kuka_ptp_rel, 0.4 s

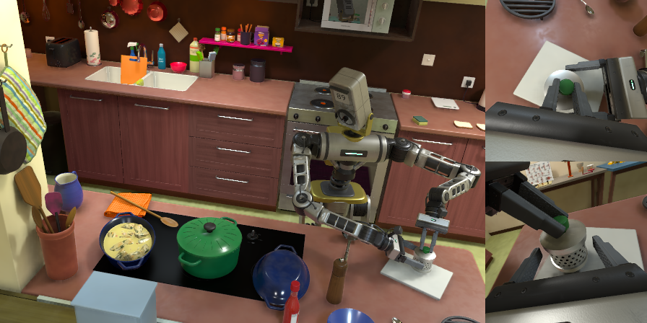R joints 61 5 -72 64 -71 30 -56, 533 190 53, 19 93 -31, 98 -20 0, 92. L joints 76 61 -76 112 -117 57 32, 534 211 96, 61 -27 -75, -40 -92 0, 24. Torso joints 430. Base. Camera 1884 -538 1131, -89 3 -46, 0 100 6

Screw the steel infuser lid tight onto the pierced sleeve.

R: PTP_REL {A1 9.11, A2 18.57, A3 -11.64, A4 21.59, A5 -14.16, A6 -10.71, A7 32.02}
L: PTP_REL {A1 5.38, A2 -2.20, A3 3.29, A4 3.92, A5 3.24, A6 8.68, A7 3.88}
L: GRIP(9.6)
